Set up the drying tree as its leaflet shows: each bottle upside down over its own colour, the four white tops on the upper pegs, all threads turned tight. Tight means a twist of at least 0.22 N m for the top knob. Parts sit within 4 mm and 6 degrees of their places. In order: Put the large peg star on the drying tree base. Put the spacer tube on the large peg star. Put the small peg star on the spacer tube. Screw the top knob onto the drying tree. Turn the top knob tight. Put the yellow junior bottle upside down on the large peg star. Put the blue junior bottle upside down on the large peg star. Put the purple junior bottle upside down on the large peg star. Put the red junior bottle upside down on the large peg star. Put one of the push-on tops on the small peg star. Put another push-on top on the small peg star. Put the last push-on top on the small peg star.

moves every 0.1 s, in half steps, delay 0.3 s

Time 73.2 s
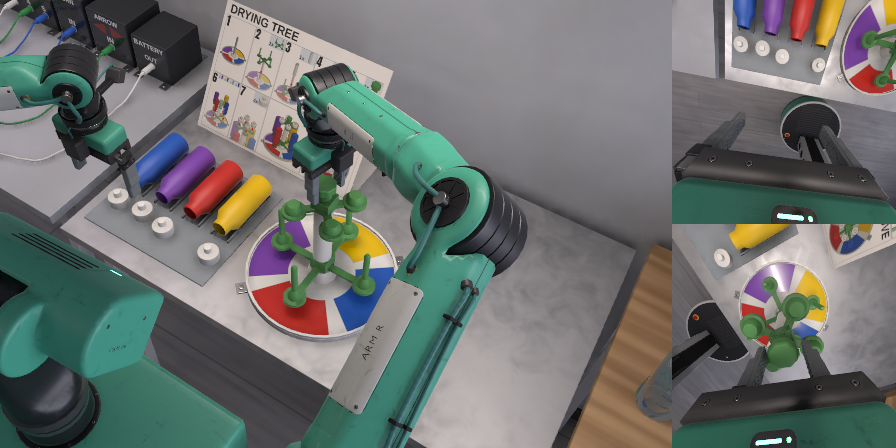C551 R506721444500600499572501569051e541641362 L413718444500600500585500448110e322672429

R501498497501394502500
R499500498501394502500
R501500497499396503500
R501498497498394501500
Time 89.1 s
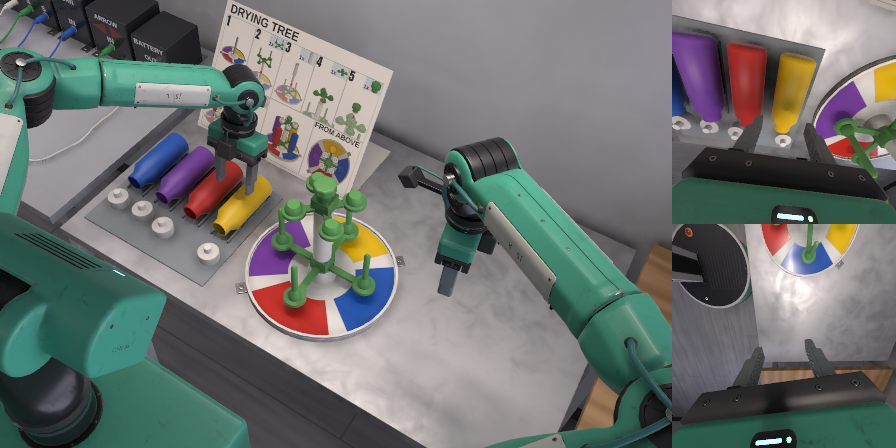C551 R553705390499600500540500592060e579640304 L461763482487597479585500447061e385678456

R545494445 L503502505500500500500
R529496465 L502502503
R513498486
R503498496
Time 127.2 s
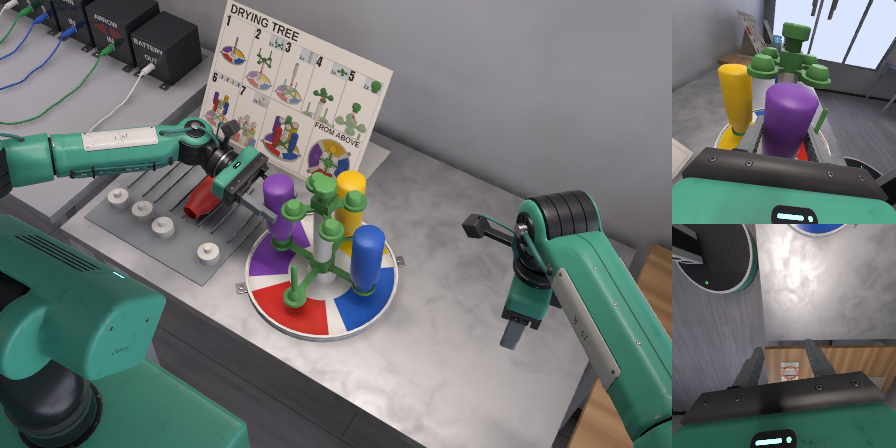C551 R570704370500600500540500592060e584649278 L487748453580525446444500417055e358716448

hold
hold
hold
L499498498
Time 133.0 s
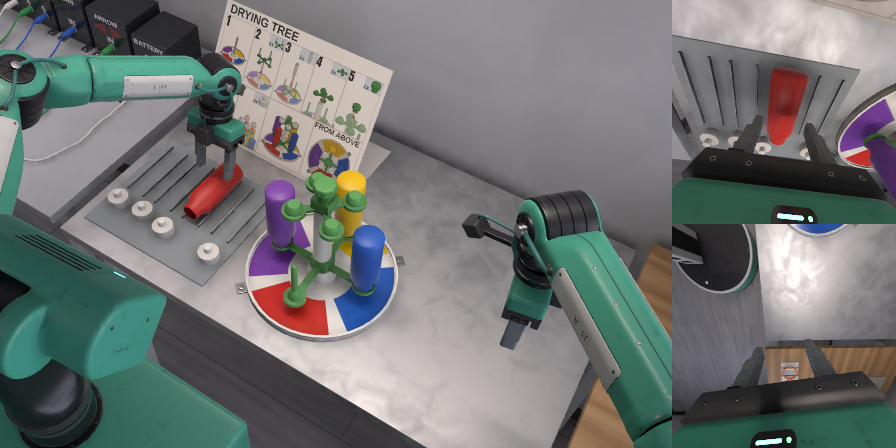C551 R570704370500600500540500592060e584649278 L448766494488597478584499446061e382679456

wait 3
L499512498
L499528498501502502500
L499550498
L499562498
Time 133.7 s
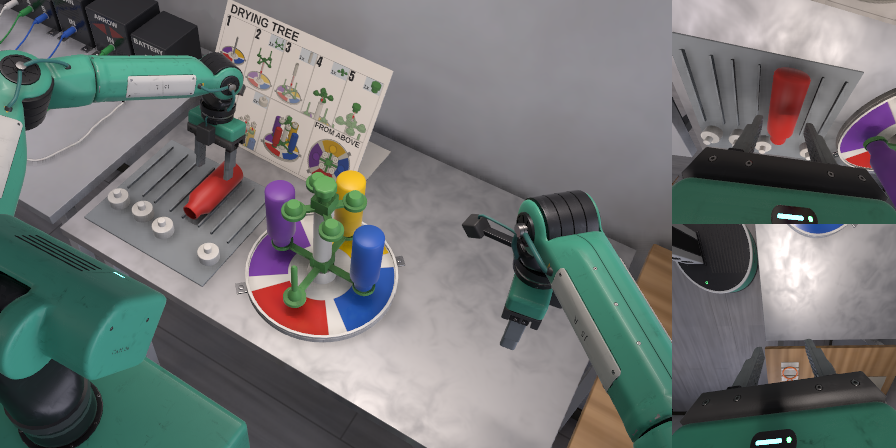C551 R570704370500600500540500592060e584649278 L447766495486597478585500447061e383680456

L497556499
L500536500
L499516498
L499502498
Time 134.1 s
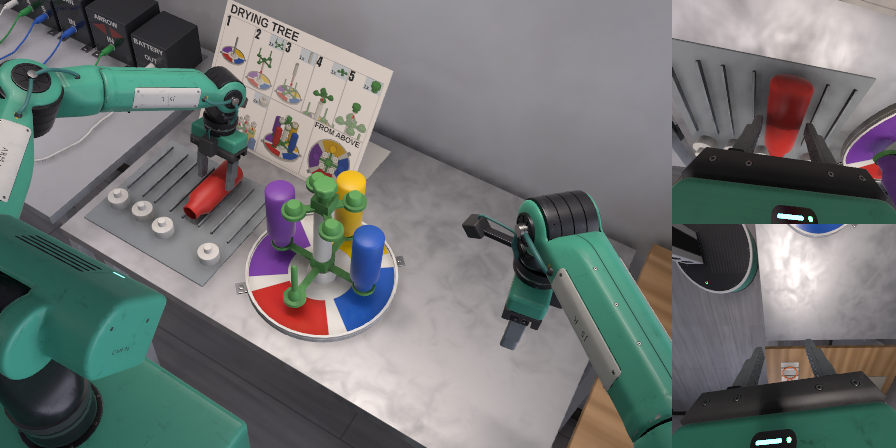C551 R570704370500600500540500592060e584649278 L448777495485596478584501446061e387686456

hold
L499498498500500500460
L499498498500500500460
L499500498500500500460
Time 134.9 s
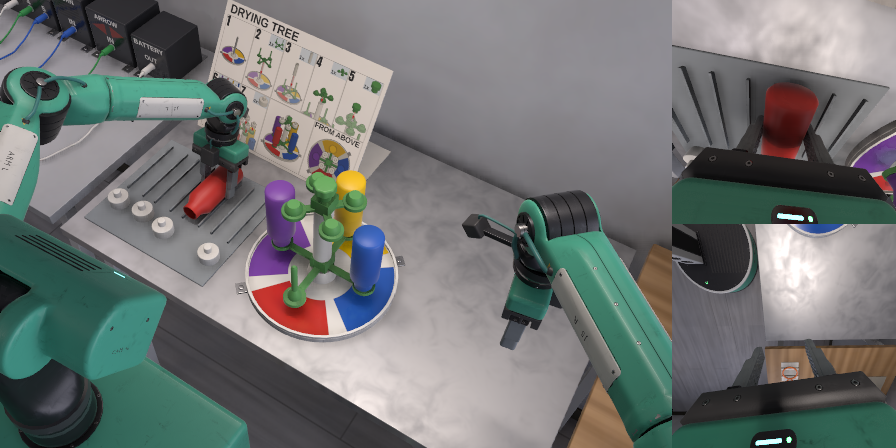C551 R570704370500600500540500592060e584649278 L448781495485596478584501446055e387688456

hold
hold
hold
L499486498
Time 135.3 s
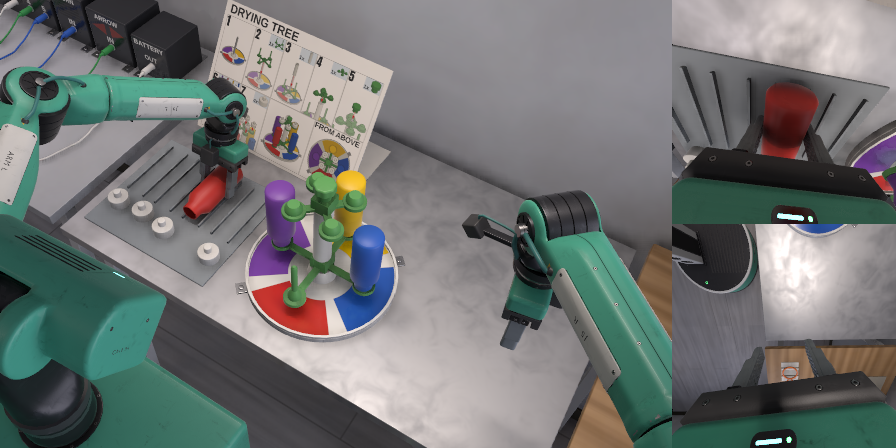C551 R570704370500600500540500592060e584649278 L448781495485596478584501446055e387688456

L499470498
L496452493503500498500
L492440486507500496500e470456496
L483436470514498492500
L480434452523496487500
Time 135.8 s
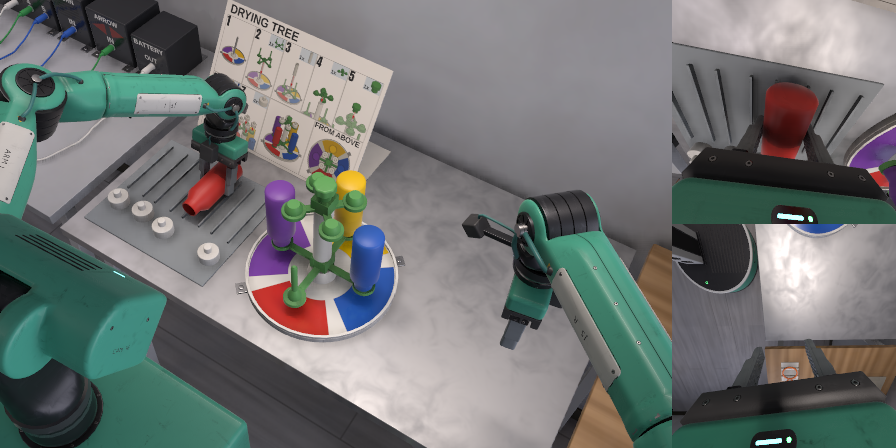C551 R570704370500600500540500592060e584649278 L447776494486597479584501446055e385684456

L486436439530494483500
L498436435532494484500
L511438434532496484500
L522442437532496484500
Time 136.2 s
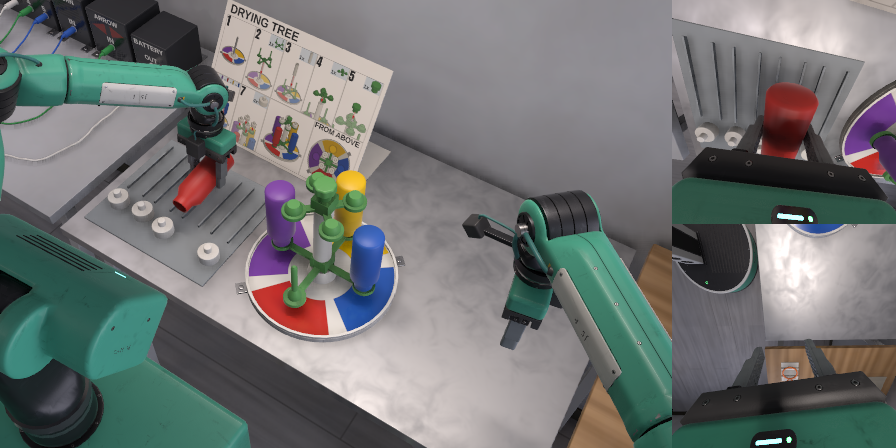C551 R570704370500600500540500592060e584649278 L444764487493599492585502448055e373675454

L531446437531494482500
L538446437531494482500
L546446435532496484500
L549448436532496484500e537466500
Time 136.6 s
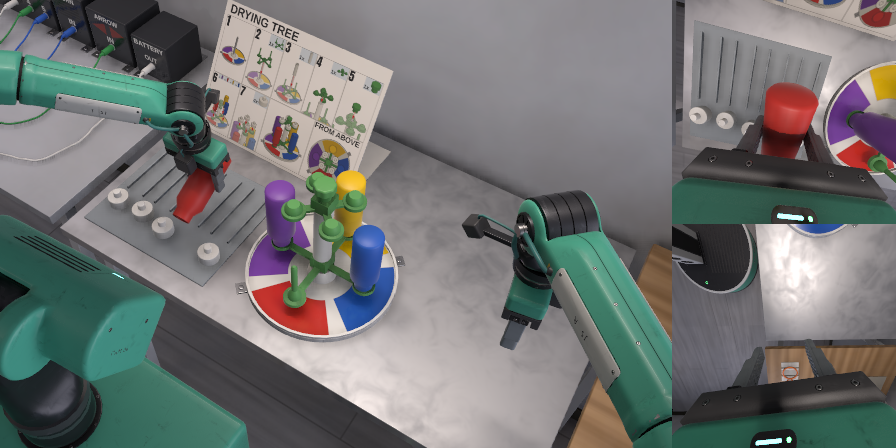C551 R570704370500600500540500592060e584649278 L448752474505598517587504452055e359666449

L552448434534496483500e549464502
L552448434534494483500e562468504
L551448437531494482500e573468503
L550448435531496482500
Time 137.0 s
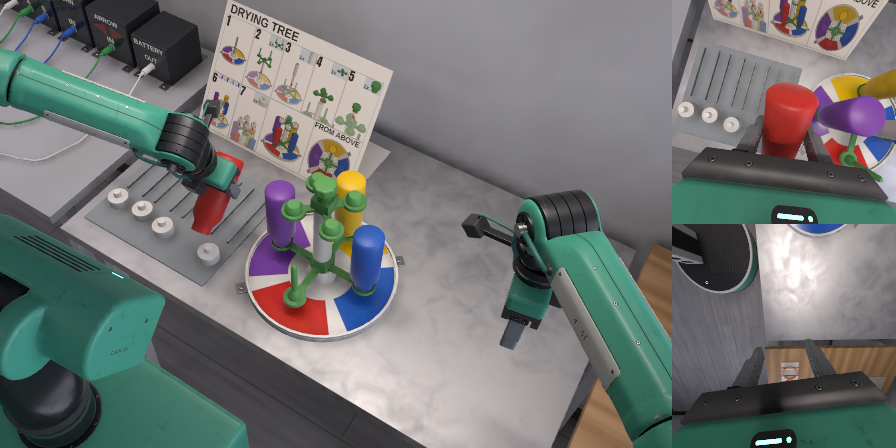C551 R570704370500600500540500592060e584649279 L459739458517588544590505456055e364657448

L550448435532496484500
L551448435532494484500e612468492
L549450436532494484500e619466483
L547452437534494483500e624472476
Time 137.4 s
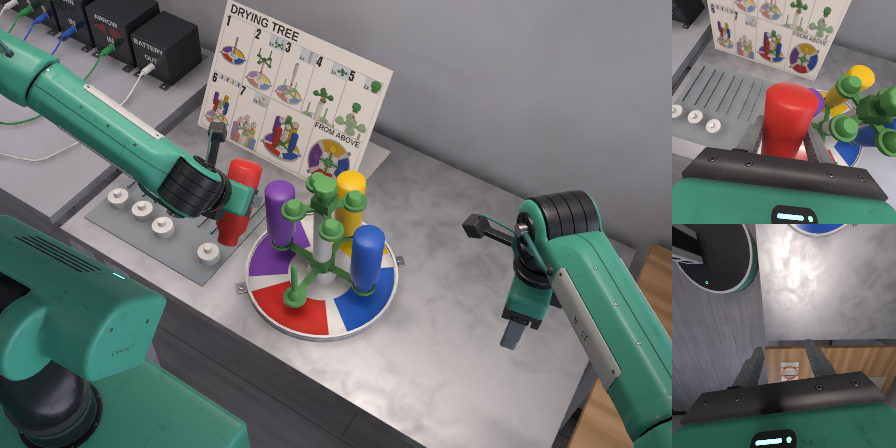C551 R570704370500600500540500592060e584649279 L469729447525574562592503460055e376652449

L545460440533496481500e623482470
L539472443534496483500e625488464
L534486451534494483500e631480447
L529498458532494484500e627484436
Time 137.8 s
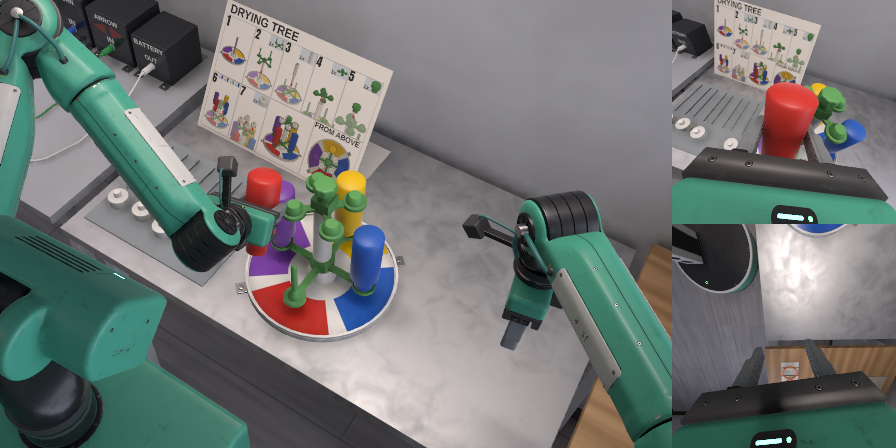C551 R570705370500600500540500592060e584649279 L481718433530553580593501464055e401645445

L521512468531494485500e616496437
L512524477527496487500e603512442
L505528488521498488500e578518456
L500526496514498492500e552524475
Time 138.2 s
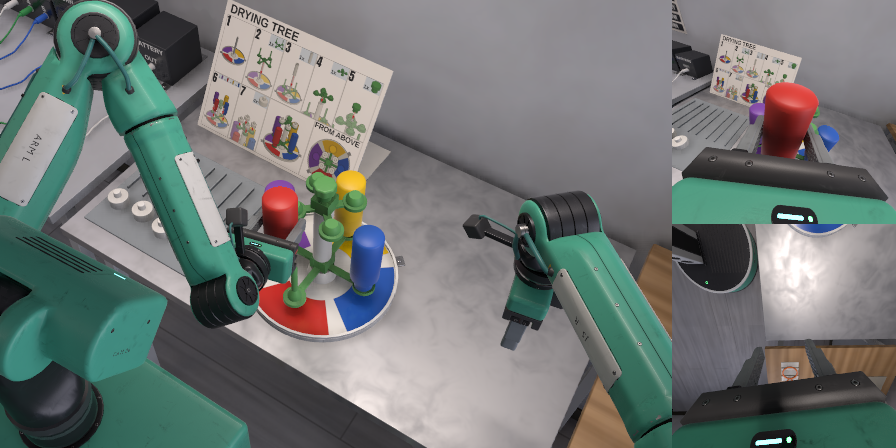C551 R570705370500600500540500592060e584649279 L489717423532525592595498468055e434641431

L497518499509498495500e534518483
L497512499505498497500e524506482
L497506499503498498500e516502484
L496504497e510502490
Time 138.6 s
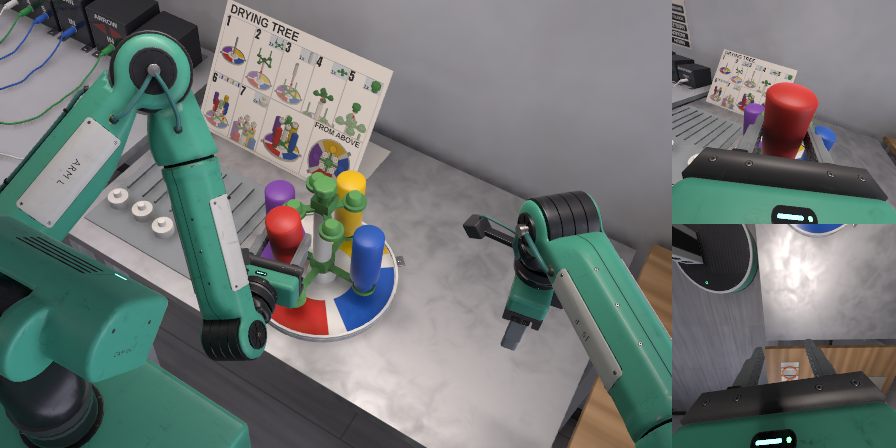C551 R570704370500600500540500592060e584648279 L490722422532511594595496469055e447645424

hold
hold
hold
hold
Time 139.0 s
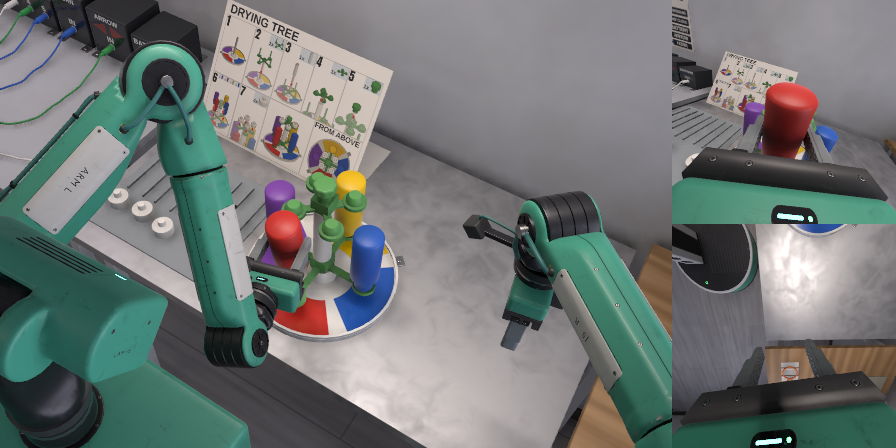C551 R570704370500600500540500592060e584649279 L490724421531509595595495469055e450645422

hold
L498500508
L496506518
L495520516
L496534509
L497550504
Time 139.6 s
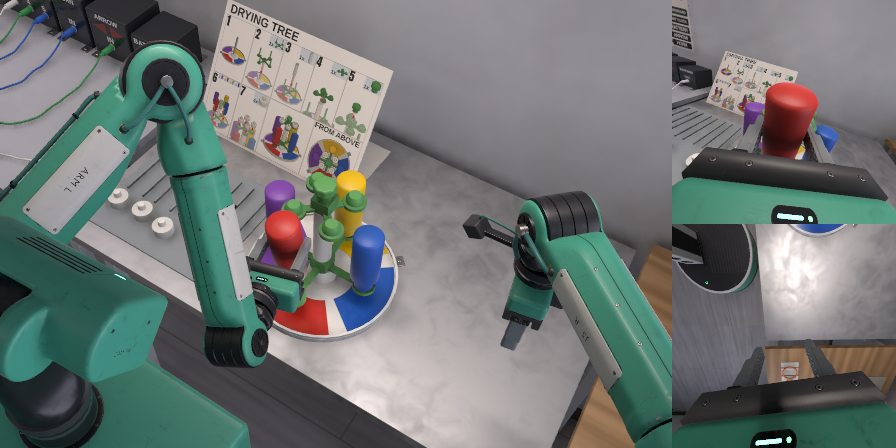C551 R570704370500600500540500592060e584649279 L490724422531510595595496469055e449645422

L498560501
L500562504495500503500e523546501
L505558509491500508500
L507548512484500512500
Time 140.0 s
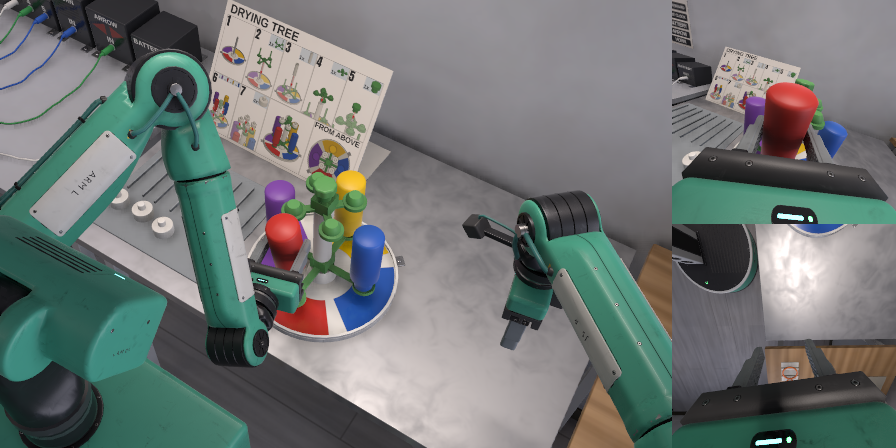C551 R570704370500600500540500592060e584649279 L490731425531510595595495469055e452651424

L509540516481500511500
L505532513484502509500
L501526506491502505500
L499520503
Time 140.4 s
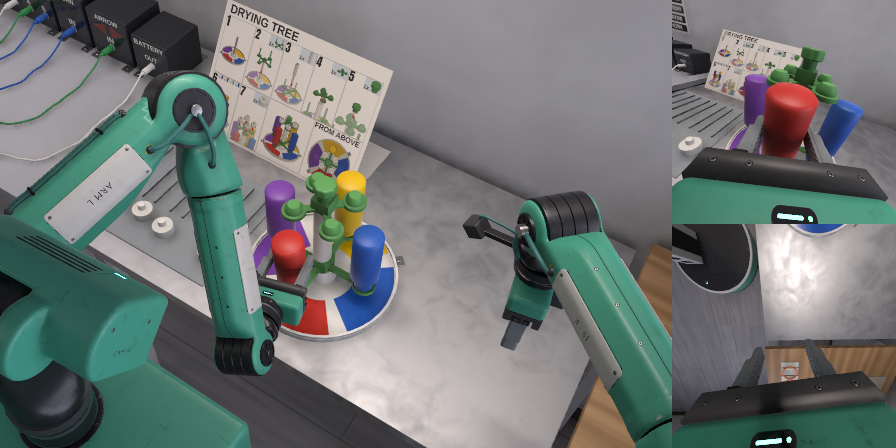C551 R570705370500600500540500592060e584648279 L491744426530517594595498470055e454659425

L498516501
L497510499
hold
hold
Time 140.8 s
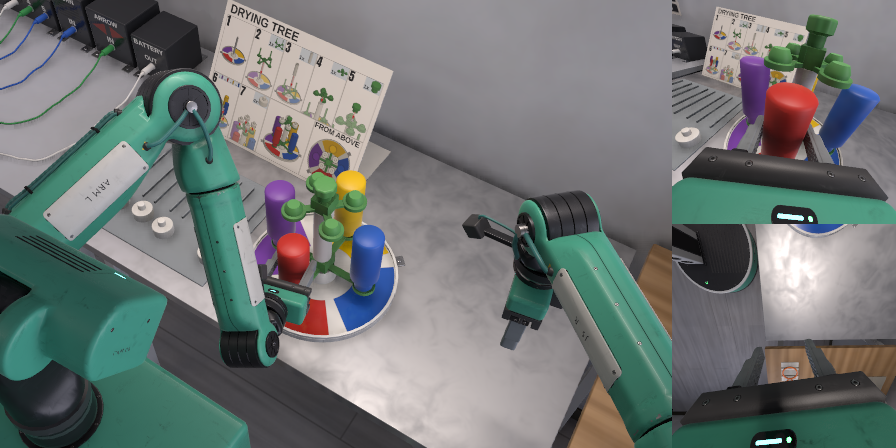C551 R570704370500600500540500592060e584648279 L492750428530526592595500469055e452661428

L497498499
hold
hold
hold
L497498499500500500515
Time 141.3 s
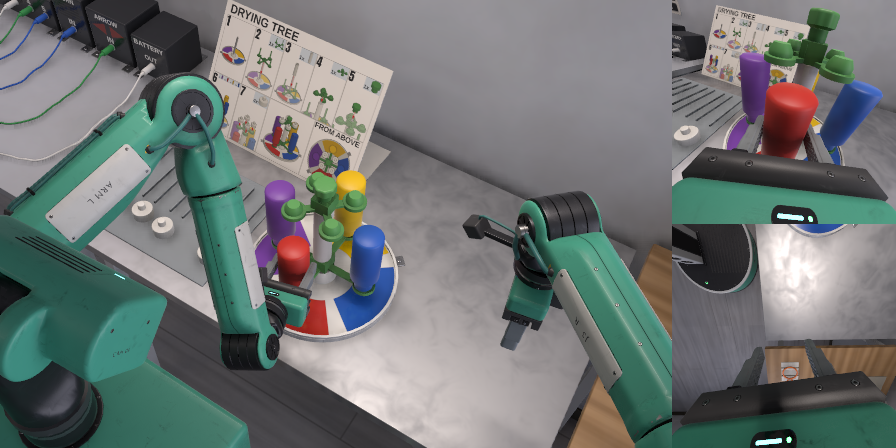C551 R570704370500600500540500592060e584648279 L492751428530525592595500469055e453662428

hold
hold
hold
hold
hold
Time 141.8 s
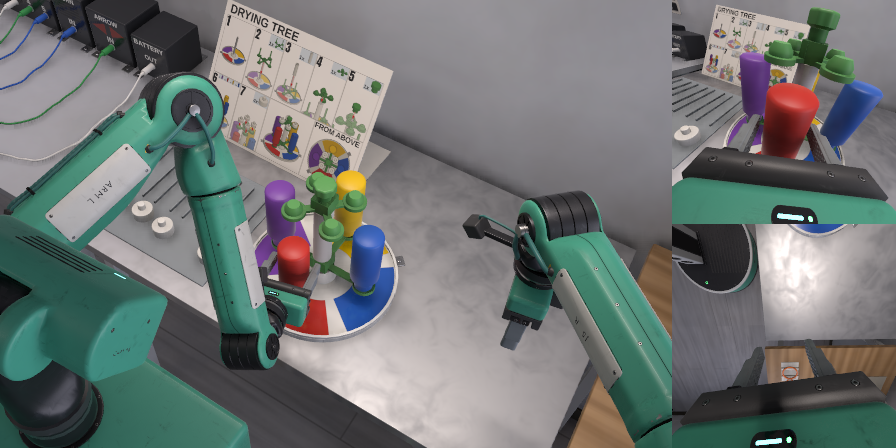C551 R570704370500600500540500592060e584648279 L492751428530526592595500469070e453662428

hold
L493496488
L490494474
L483488454
L477484442500500500492
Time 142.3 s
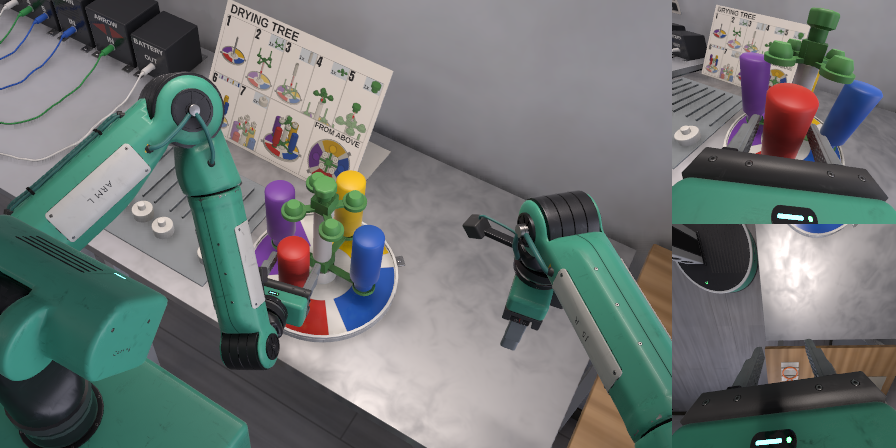C551 R570704370500600500540500592060e584648279 L492751428530526592595500469070e453662428

L475484443498500501500e517504486
L473488456495500503500
L464496481489504509500
L455506505482508513500
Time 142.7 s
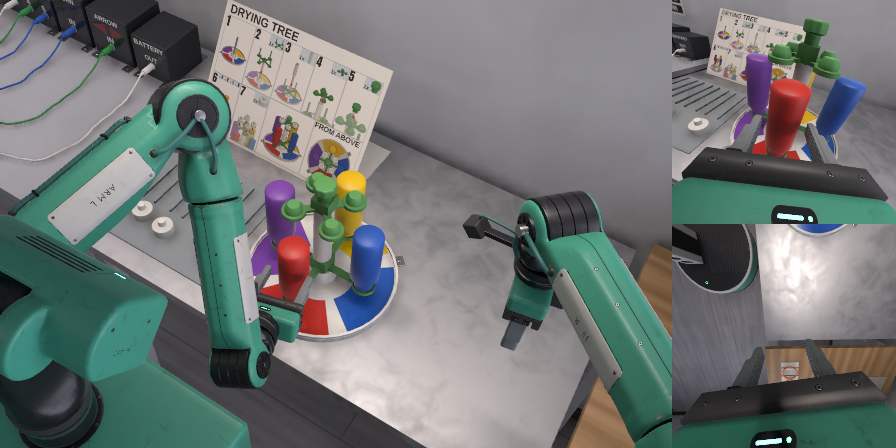C551 R570704370500600500540500592060e584648279 L488748417530526592595500469062e456664425

L448512525477510515500
L445514533473512517500e416454547
L442516535471512518500e394456557
L442516535471512518500e367480570
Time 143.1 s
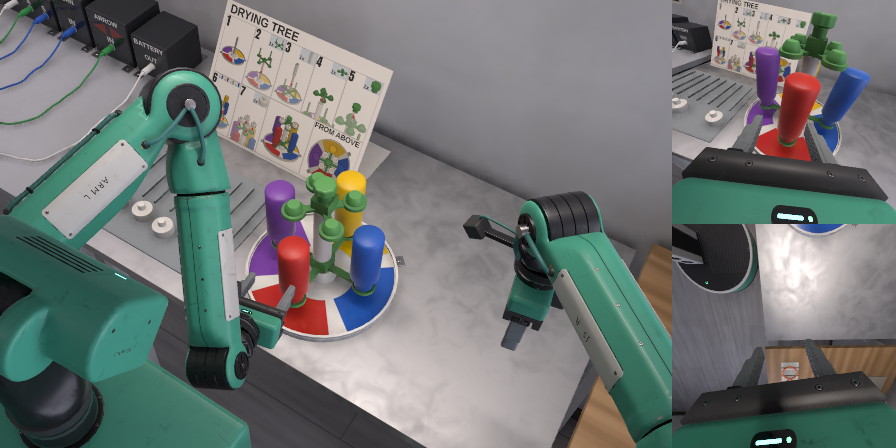C551 R570705370500600500540500592060e584648279 L481749415531537587594503465062e452661428

L441516538471512518500e341502576
L441514538471512518500e327512568
L441514538472514520500e320516551
L443514537472514520500e322522534
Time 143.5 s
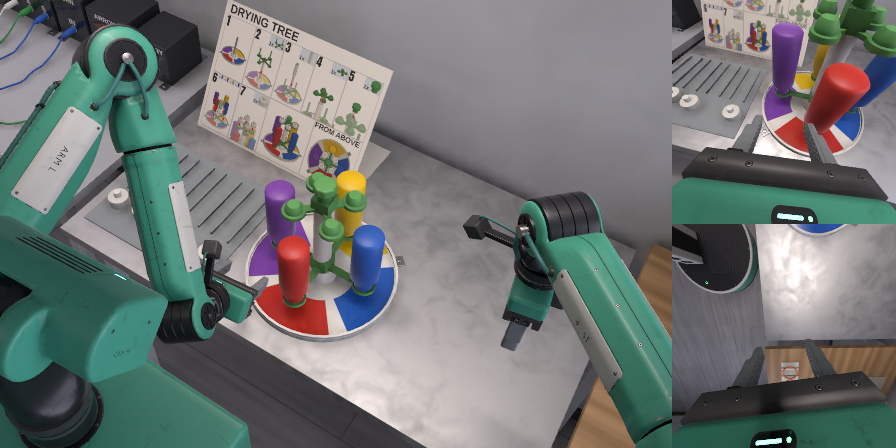C551 R570704370500600500540500592060e584649279 L467753424531562572589508455062e421654444

L447516537471512518500e331528517
L453516538471512518500e351530501
L457518538471512521500e373526494
L462518538472512520500e405522490
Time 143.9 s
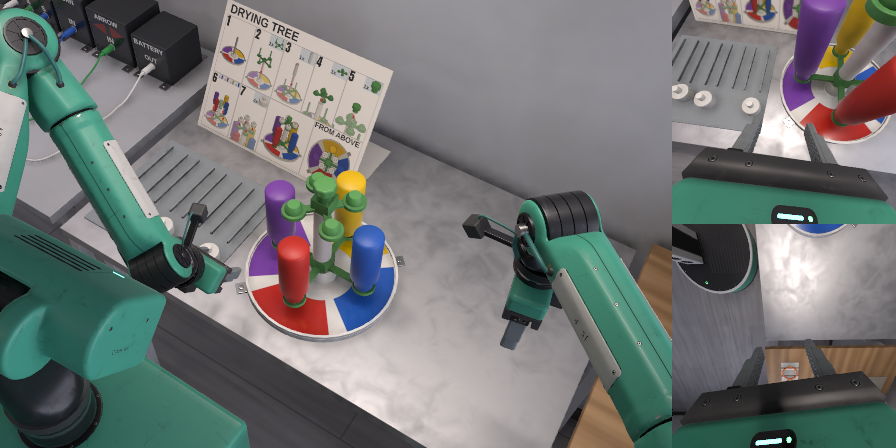C551 R570704370500600500540500592060e584649278 L457756431528578557583510446062e392658451

L469518538471514518500e427520488
L475520537471514518500e449522492
L483522539471512518500e474526499
L490522540471512518500e493530504
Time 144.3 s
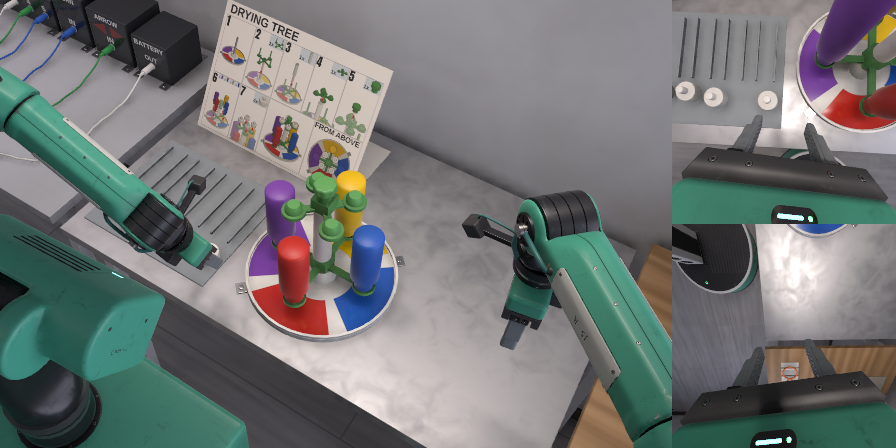C551 R570704370500600500540500592060e584648278 L447761440518593533576508435062e362664450

L497520536473512517500e505532509
L503520530477510515500e519534513
L507514524484508512500e520530512
L507510517491506508500e517524509
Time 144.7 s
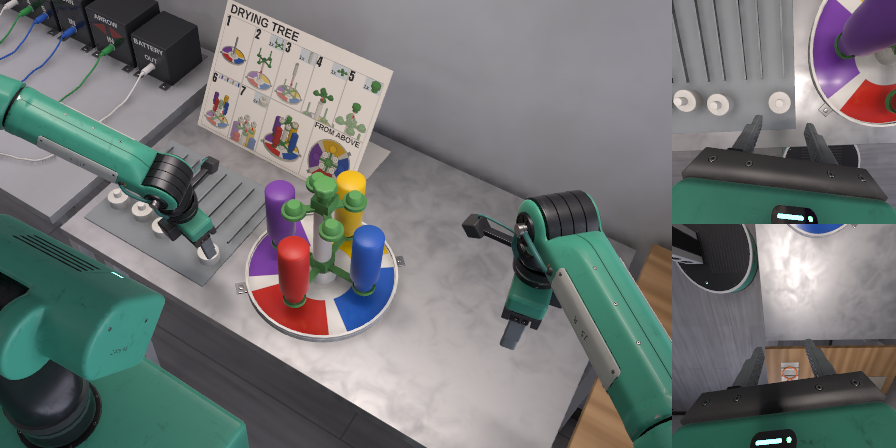C551 R570704370500600500540500592060e584648279 L445765447509599514570504428062e358668450

L505506509494504506500
L503504505
L502502503498500501500
L501500502498500501500
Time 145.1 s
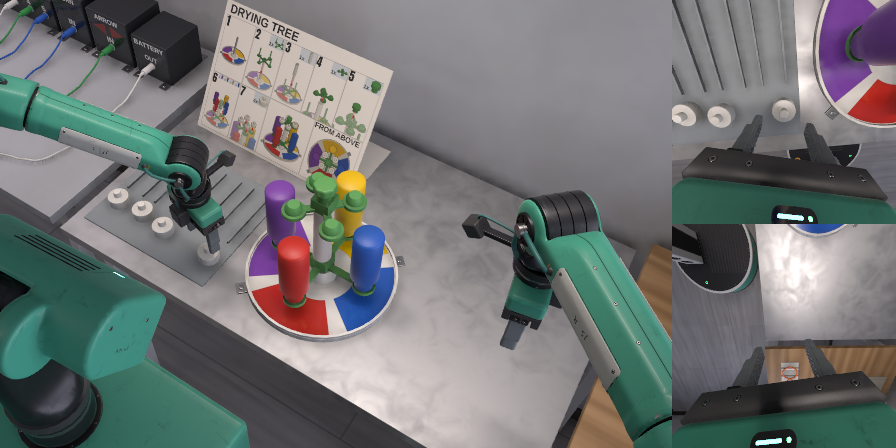C551 R570704370500600500540500592060e584649278 L447769452501600502566501424062e361675452

hold
hold
hold
L499510498
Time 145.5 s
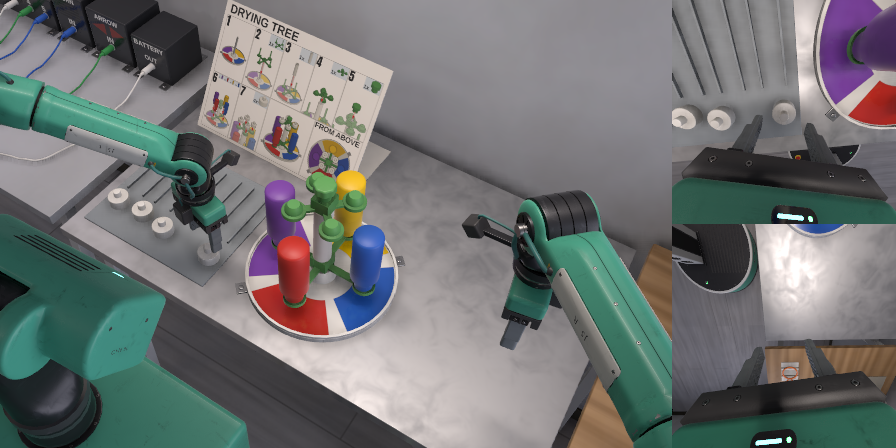C551 R570704370500600500540500592060e584648278 L447769453499600500565500424062e363675452

L496524497
L496546497
L496560497
L499552498501502497500
L499534498
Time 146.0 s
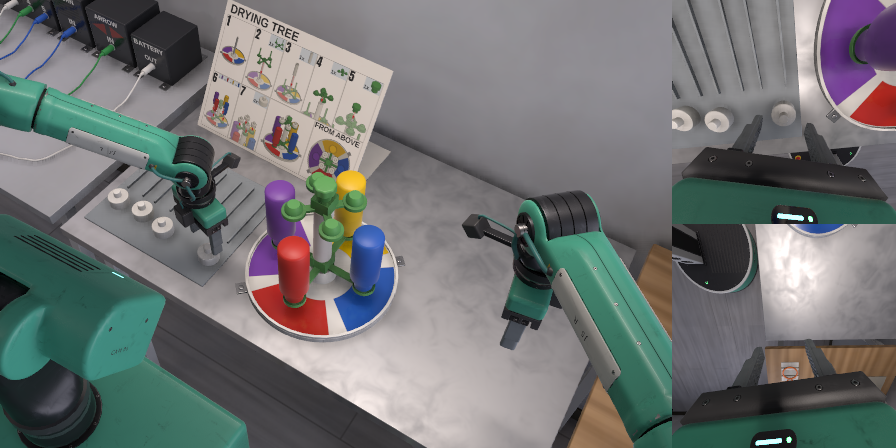C551 R570704370500600500540500592060e584649278 L447772453500600500565500424062e363676453

L499516498
hold
hold
L499498498500500500460
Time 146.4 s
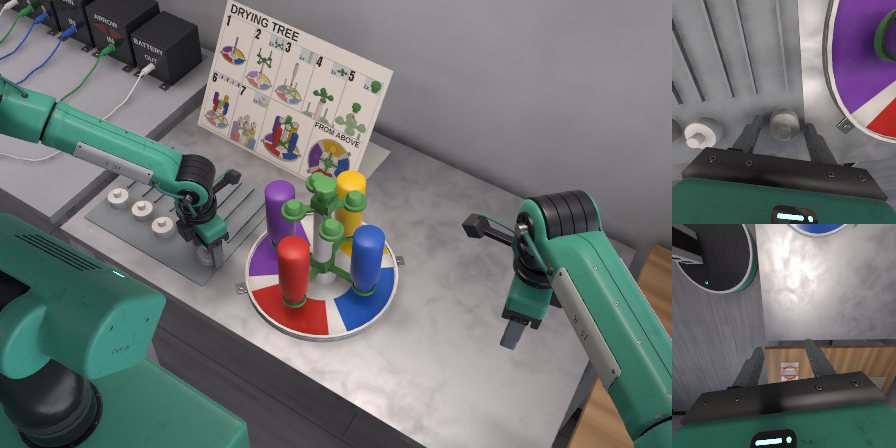C551 R570704370500600500540500592060e584648278 L447782453500600500564500423062e365682454

L499498498500500500460
L499498498500500500460
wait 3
L497498499500500500460
L497498499500500500490
